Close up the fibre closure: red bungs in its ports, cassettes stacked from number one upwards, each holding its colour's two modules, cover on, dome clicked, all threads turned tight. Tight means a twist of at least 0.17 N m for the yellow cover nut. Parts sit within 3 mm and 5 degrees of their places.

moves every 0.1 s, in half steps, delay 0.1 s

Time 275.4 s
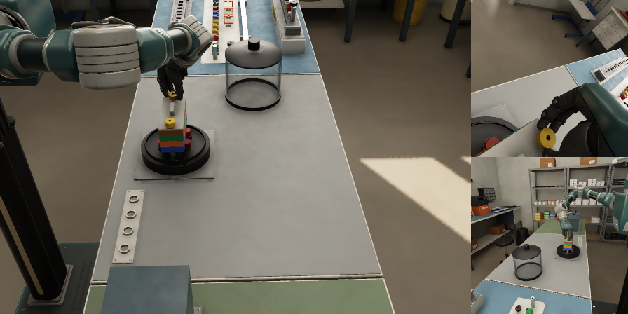C540 R459667514500600500447500585018t504530623i526559625m506566626r490540558l478540552e447591425

Rt508495501i498512500m500503499r500499504l501499505
Rt507498501i499505501l500499504
R496498500t504497501i499503501m500503500r500500502
R497484503t502492501i500506501m500508500r500500502l500500502
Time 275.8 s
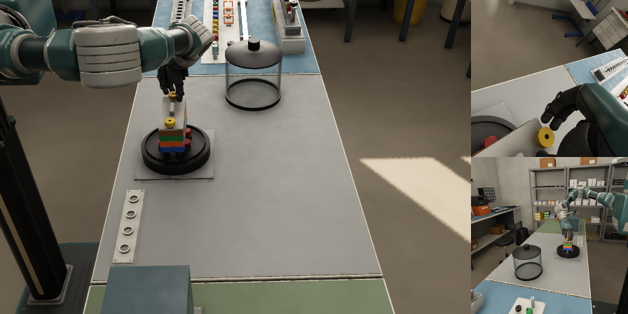C540 R459667514500600500447500585032t512524624i524571625m506570625r491540562l479539556e447591425

R500464504t501493500r500500502
R511434516500504500500t501495500r500500502l500500502
R525414528500512500500r500500502
R550420555500520500500
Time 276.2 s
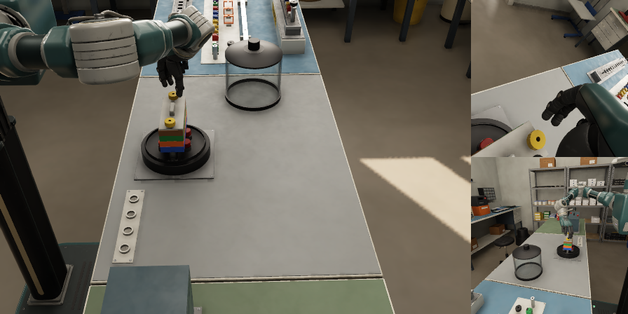C540 R460660515500600500448500585046t514517624i524577626m506578625r491540564l479539558e446588425

R570444579500528500500
R585472595500534500500
R589490599500536500500
R589500599500536500500
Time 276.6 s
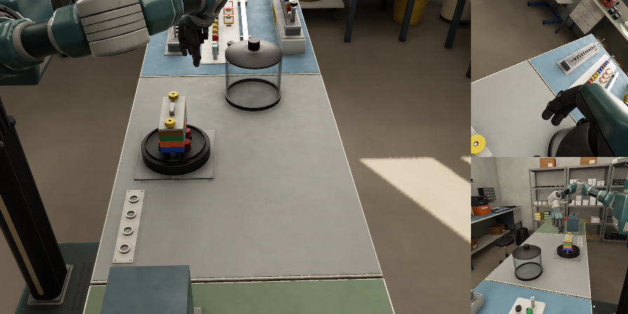C540 R474647530500600500465500594047t515516624i524577626m506578625r491540565l478539559e450582437

R589500599501536498500
R589500599499536497500
R590502597499536497500
R587508596501534498500
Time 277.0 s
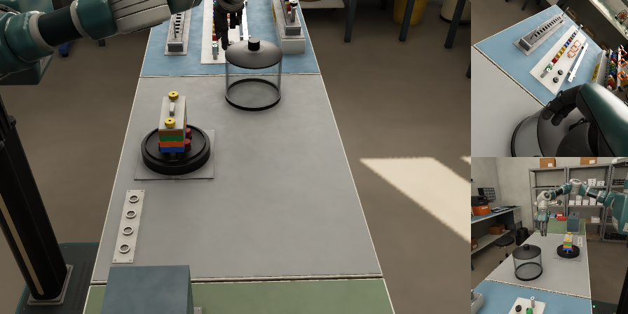C540 R493646550499600500490500600047t515516624i524577626m506578625r491540565l478539559e456582460

R580514591502532496500e509556612
R559524568501526498500e507566587
R538530543501518498500e504560559
R519522517
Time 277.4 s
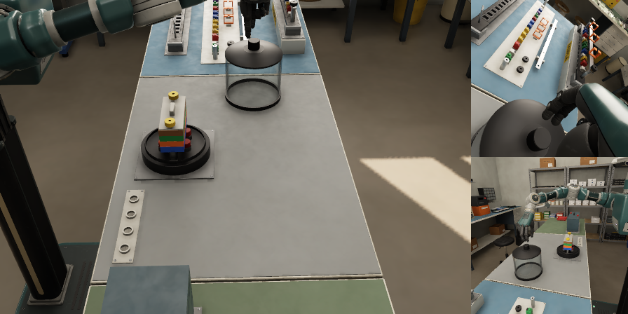C540 R509649569499600500513500599047t515516624i524577626m506578625r491540565l478539559e457592482

hold
hold
hold
hold
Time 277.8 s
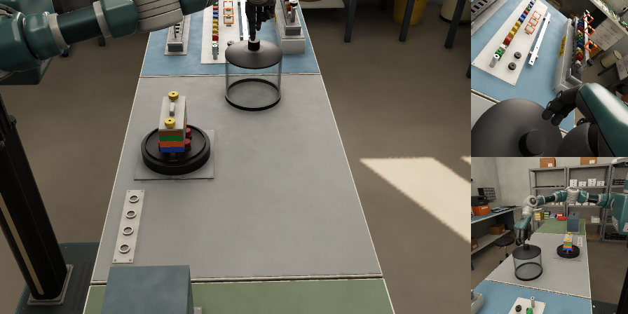C540 R512651571500600500516500599047t515516624i524577626m506578625r491540565l478539559e457596485

R497500501
R497504501
R496512498498500499500
R497524497t500505500i500494500m500495500e504524500
R498538499e505540498
